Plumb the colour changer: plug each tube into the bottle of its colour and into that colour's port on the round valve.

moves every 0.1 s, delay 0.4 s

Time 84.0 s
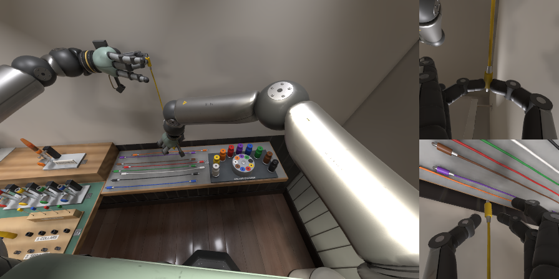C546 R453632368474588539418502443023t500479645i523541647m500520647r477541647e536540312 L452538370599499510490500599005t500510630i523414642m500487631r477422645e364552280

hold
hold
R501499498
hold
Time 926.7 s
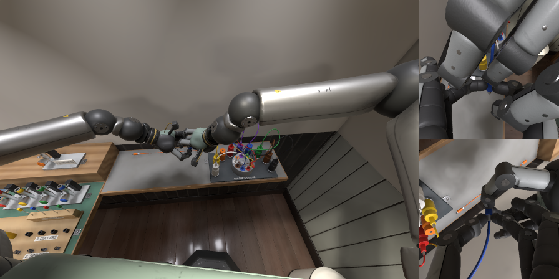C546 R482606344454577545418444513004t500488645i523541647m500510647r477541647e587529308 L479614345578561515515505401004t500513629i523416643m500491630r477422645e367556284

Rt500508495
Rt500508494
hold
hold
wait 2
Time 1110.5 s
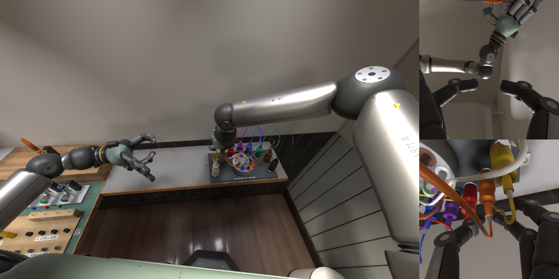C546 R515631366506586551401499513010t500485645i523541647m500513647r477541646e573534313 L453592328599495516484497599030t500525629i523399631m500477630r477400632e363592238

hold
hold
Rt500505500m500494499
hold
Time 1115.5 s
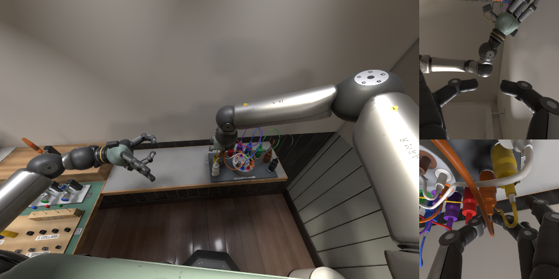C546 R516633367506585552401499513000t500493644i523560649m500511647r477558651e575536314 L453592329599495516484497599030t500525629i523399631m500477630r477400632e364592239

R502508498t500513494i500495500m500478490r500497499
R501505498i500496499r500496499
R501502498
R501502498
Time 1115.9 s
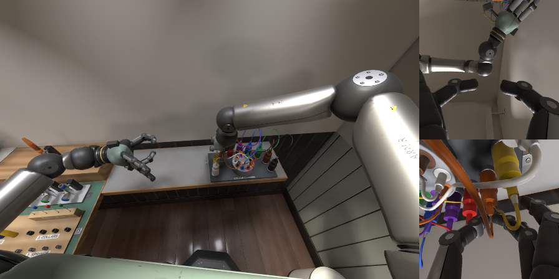C546 R516633368506585553401498514000t500493644i523553649m500511646r477554651e574536314 L453592329599495516484497599030t500525629i523399631m500477630r477400632e363592240

Ri500496499r500495499
Ri500495499r500495499
Rr500495499
Ri500496499r500495499
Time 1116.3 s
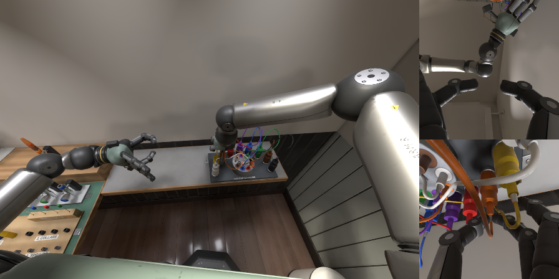C546 R516632367506586551401499513000t500493644i523548649m500511646r477549649e574535313 L453592329599495516484497599030t500525629i523399631m500477630r477400632e363592239

R501501499r500495499
Rr500495499
R500500499
R500499499
hold
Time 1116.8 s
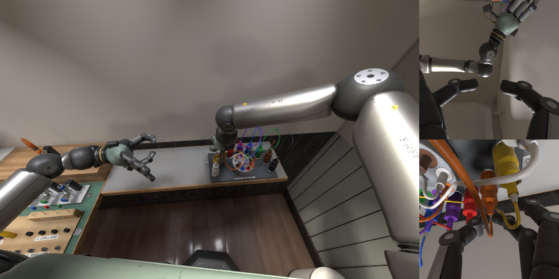C546 R516632367507586551401499513001t500493644i523543647m500511646r477543648e574535313 L453592329599495516484497599030t500525629i523399631m500477630r477400632e363592238

hold
Rt500490500i500506500m500505499r500505499
Rt500493498
Rt500493497m500505499
Rt500490499m500507500
Rt500488502m500509501r500501500
hold
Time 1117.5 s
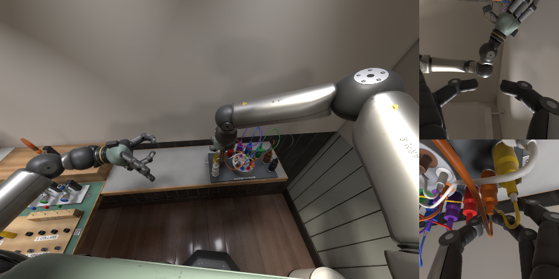C546 R516632366507586551401500513002t500491644i523543647m500511646r477539647e574535313 L453592328599495516484497599030t500525629i523399631m500477630r477400632e363592238

Rt500495502
Rm500502501
hold
hold
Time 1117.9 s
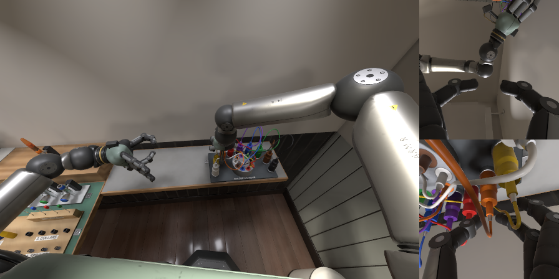C546 R516632366507586551401500513020t500481643i523547647m500519645r477544646e574535313 L453592328599495516484497599030t500525629i523399631m500477630r477400632e363592238

R501492498
R500484497
R499480497
R499480497
R499481497e498487497
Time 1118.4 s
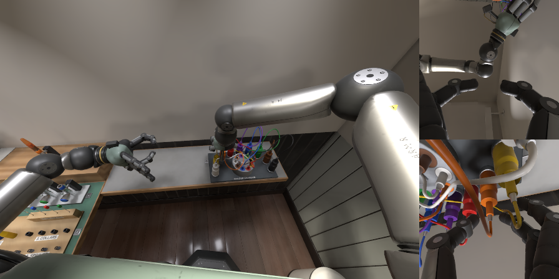C546 R516632366507586551401500513029t500476645i523547647m500523647r477544646e574535313 L453592328599495516484497599030t500525629i523399631m500477630r477400632e363592238

R500485497
R500491498
hold
hold
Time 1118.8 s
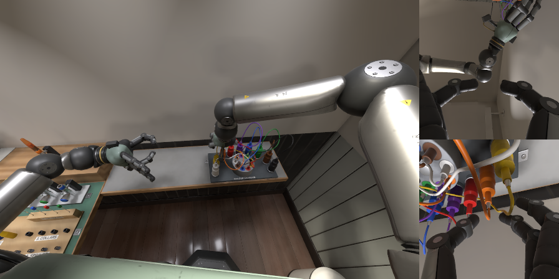C546 R515625366507586551401500513030t500476645i523547647m500523647r477544646e574531312 L453592328599495516484497599030t500525629i523399631m500477630r477400632e363592238

hold
R501489497
R500477494
R500465490e499473490
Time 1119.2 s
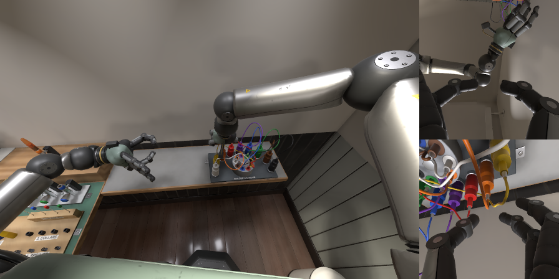C546 R515621365507586551401500513030t500476645i523547647m500523647r477544646e574527311 L453592329599495516484497599030t500525629i523399631m500477630r477400632e363592238

R501459486e498463485
R505457482500498500500e509466483
R513458480500494500500e522469479
R528468479500488500500e542478474
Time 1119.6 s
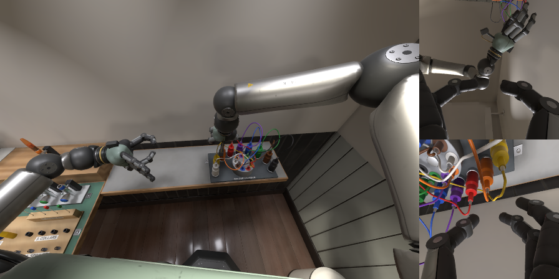C546 R514614364506586551401500513030t500476645i523547647m500523647r477544646e575525310 L453592328599495516484497599030t500525629i523399631m500477630r477400632e363592238

R540478478500483500500e560491469
R545485479500481501500e568503464
R545486480500480501500
R544485479500479500500
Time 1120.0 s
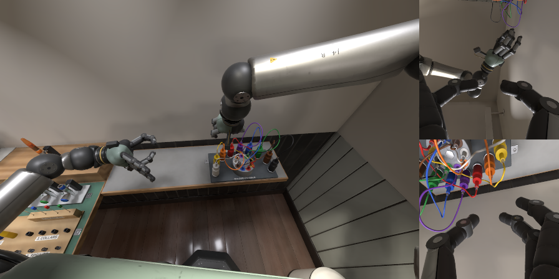C546 R518597357503585552400500506030t500476645i523547647m500523647r477544646e580510302 L453592328599495516484497599030t500525629i523399631m500477630r477400632e364592238

R544485479500479500500
R545486479500479500500
R545486480500480500500
R545487481500480500500e534526450
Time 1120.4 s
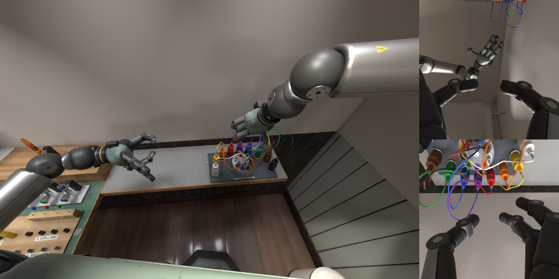C546 R536589348488585551403499478030t500476645i523547647m500523647r477544646e607509286 L452592329599495516484497599030t500525629i523399631m500477630r477400632e363592238

R545486482500480500500
R544486481500479500500
R544486481500480500500
R542487482500481500500e509515474
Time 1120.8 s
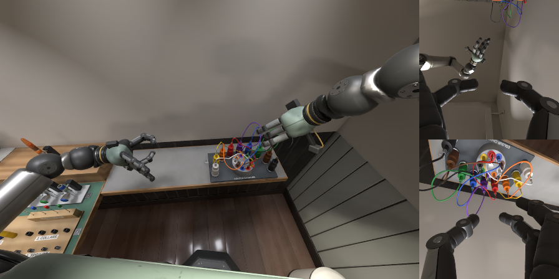C546 R556583339473585545414500449030t500476645i523547647m500523647r477544646e631521263 L452592329599495516484497599030t500525629i523399631m500477630r477400632e363592239

R539488483500482499500e505508482
R530490487500486499500
R520493491500491499500
R510496496500495499500
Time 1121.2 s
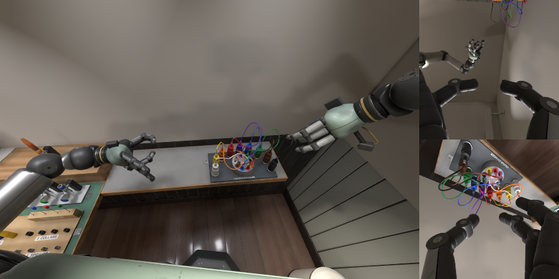C546 R575578331460584535433499425030t500476645i523547647m500523647r477544646e641532245 L452592329599495516484497599030t500525629i523399631m500477630r477400632e363592239

R503498498
hold
hold
hold
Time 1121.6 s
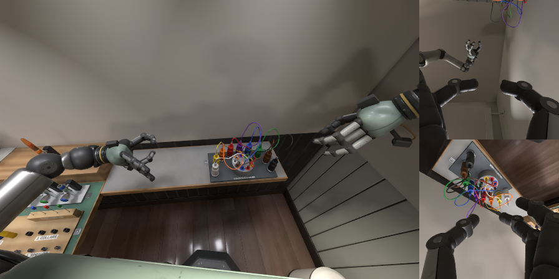C546 R585574326454584528447500415030t500476645i523547647m500523647r477544646e642535239 L452592329599495516484497599030t500525629i523399631m500477630r477400632e363592239

hold
hold
R499500499
hold
hold
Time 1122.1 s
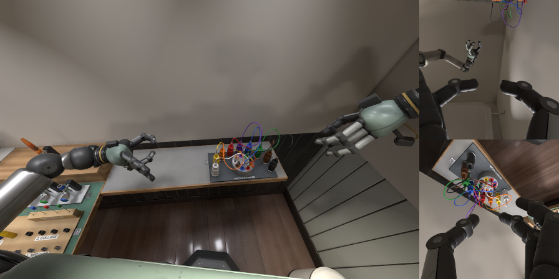C546 R586574326454585527449500414030t500476645i523547647m500523647r477544646e642535239 L452592329599495516484497599030t500525629i523399631m500477630r477400632e363592239

hold
hold
hold
hold
hold
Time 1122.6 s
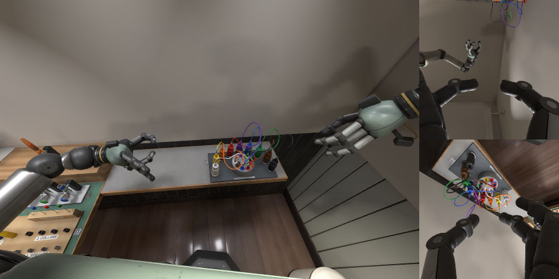C546 R586574326454585527449500414030t500476645i523547647m500523647r477544646e642535239 L452592329599495516484497599030t500525629i523399631m500477630r477400632e363592239

hold
hold
hold
hold
